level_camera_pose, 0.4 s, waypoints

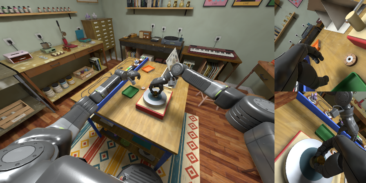R 127 441 463, 1 100 -1, -89 1 45, 18, tips 14 30 124, 23 60 124, 7 67 125, -10 43 56, -22 41 51. L -11 491 681, 11 91 39, -68 36 -64, 43, tips 15 -18 124, 24 -76 126, 6 -76 125, -10 -40 66, -21 -40 59. Base. Camera 577, 0 68 73, 100 0 0
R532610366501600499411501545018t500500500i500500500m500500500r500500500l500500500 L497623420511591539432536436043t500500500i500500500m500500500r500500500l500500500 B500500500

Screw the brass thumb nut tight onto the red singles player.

R532610366500600500456500590003t498511497i499499500m499491496l501499501 L497623420511592539432535436043l500500499 B499500500
